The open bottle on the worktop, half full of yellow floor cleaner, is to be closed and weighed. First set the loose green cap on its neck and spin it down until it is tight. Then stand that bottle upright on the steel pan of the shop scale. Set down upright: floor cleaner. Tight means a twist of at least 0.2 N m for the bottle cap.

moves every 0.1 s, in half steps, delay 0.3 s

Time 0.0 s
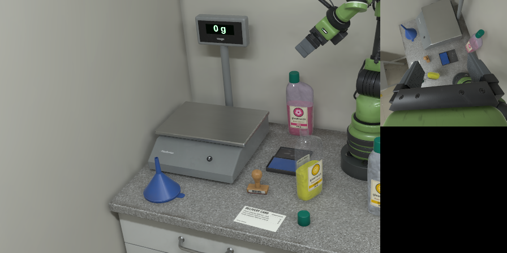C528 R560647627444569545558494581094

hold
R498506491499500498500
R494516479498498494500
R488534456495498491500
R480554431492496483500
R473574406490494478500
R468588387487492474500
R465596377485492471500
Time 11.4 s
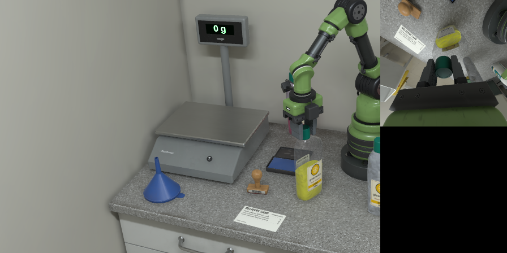C528 R550700596500600500592500538033

R501514502500650500500
R501514502500648500500
R500514500503648500500
R500514500502648499500
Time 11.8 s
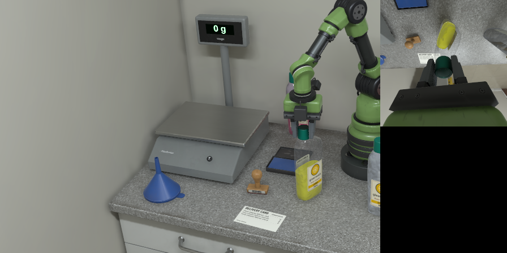C528 R550700596500600500595500468033

R500514500502650499500
R501514502502650499500
R501514502502650499500
R501514502502648499500
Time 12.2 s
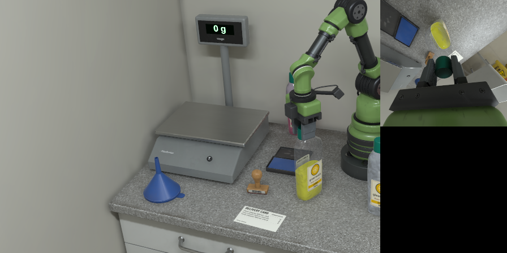C528 R550700596500600499531499405033

R501514502502648499500
R501514502502648499500
R501514502502650499500
R501514502502650499500
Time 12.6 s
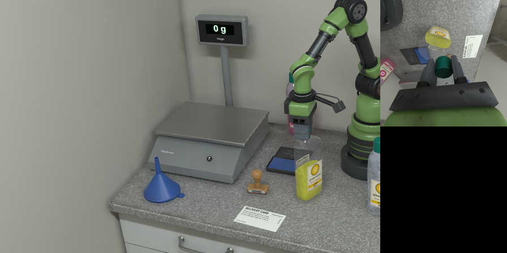C528 R550701596499600499451499413033

R501514502502650499500
R501514502502648499500
R501514502502648499500
R501512502500646497500
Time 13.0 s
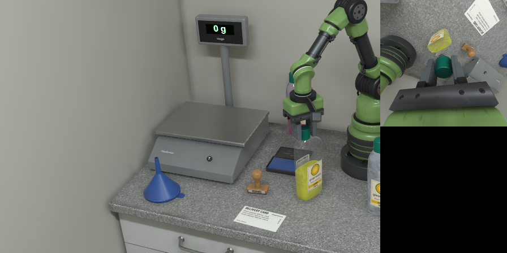C528 R550701596499600500403499476033

R501510502499626498500
R503506500500602500500
R502504499500564500500
R502500499499534498516
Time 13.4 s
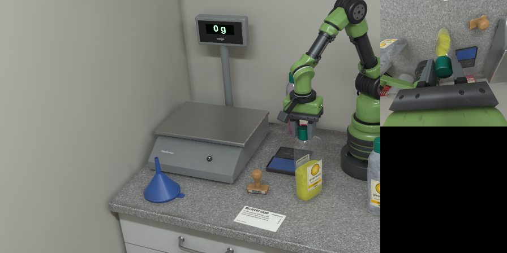C528 R550701596499600500416499555033

hold
R500500500499504498500
hold
R500498500500496500500
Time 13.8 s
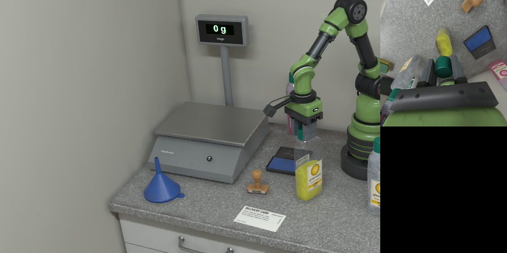C528 R550701596499600500447499585033

R500498500500470500500
R500500500500440500500
R500500500500406500500
R500500500500386500500
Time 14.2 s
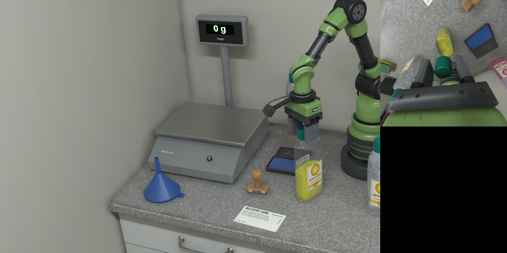C528 R550701596500600500449500586049

R500500500500372500500
R500500500500368500500
R500500500500366500500
R500500500499366498500
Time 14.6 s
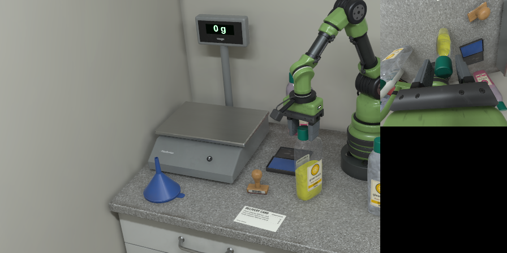C528 R550701596500600500418500558049

R500500500499366498500
R500500500499366498500
R500500500500366500500
R500500500500364500500
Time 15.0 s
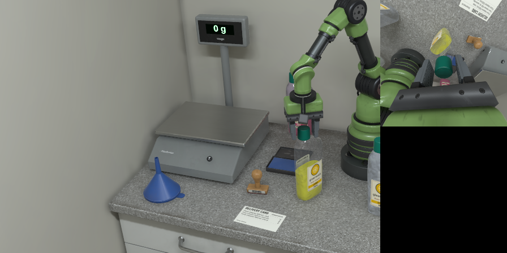C528 R550701596500600500401500487049

R500500500500364500500
R500500500499368498500
R500500500499388498500
R500500500500414500460
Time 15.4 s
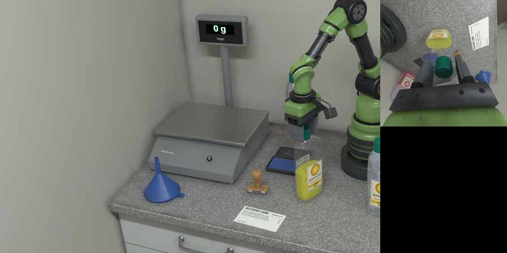C528 R550701596500600500436500423049

R500500500500448500460
R500500500500474500460
R500500500500490500490
R500500500500502500490
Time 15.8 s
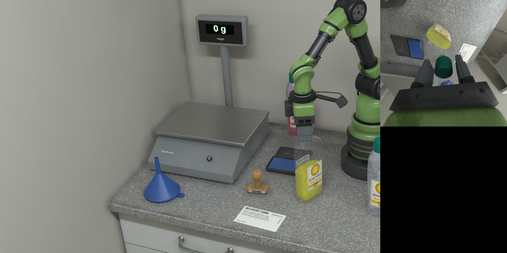C528 R550701596500600500497500400047

R500502500500520500490
R500506500500542500500
R500508500500576500500
R500512500500606500500
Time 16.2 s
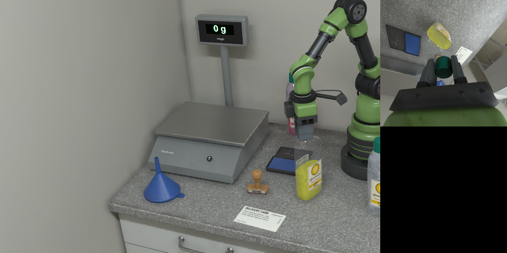C528 R550701596500600500508500400033

R500514500500628500500
R500516500500636500500
R500518500500640500500
R500518500500640500500
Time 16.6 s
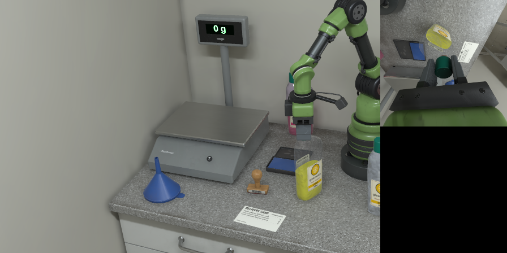C528 R550701596500600500474500403033

R500518500500640500500
R501518502500640500500
R501518502502640499500
R501518502502640499500
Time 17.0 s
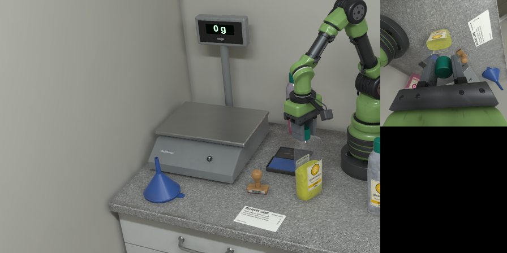C528 R550701596500600500415500448033

R501518502502640499500
R501518502502638499500
R501518502502622499500
R501518502502598499500
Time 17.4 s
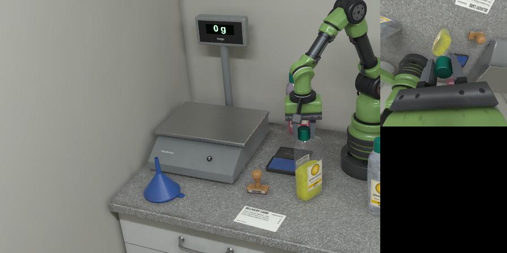C528 R550701596500600499402500522033

R501518502502562499500
hold
hold
hold
